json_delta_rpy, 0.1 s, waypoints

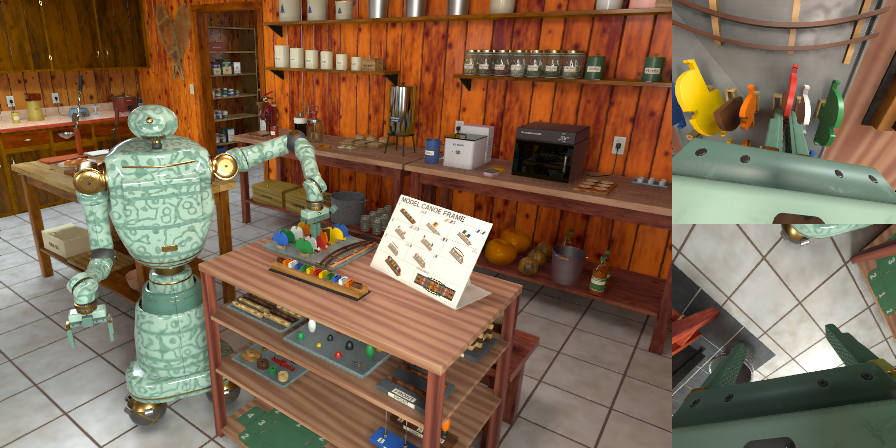R 372 -295 617, 0 0 -100, 0 100 0, 110. L 354 531 869, -1 0 -100, 38 -92 -1, 6. Base. Camera 2041 -100 1569, -87 37 -34, 39 92 0

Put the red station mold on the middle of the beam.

{"right": {"position": {"x": -1.0, "y": 0.1, "z": 0.7}, "rotation": {"roll": 0.1, "pitch": 0.0, "yaw": 0.0}}, "left": {"position": {"x": 0.0, "y": 0.1, "z": -0.7}, "rotation": {"roll": -0.4, "pitch": 0.1, "yaw": 0.0}, "grip": 0.00}, "base": {"forward": 0.0, "left": -0.1, "turn_left": 0.0}}
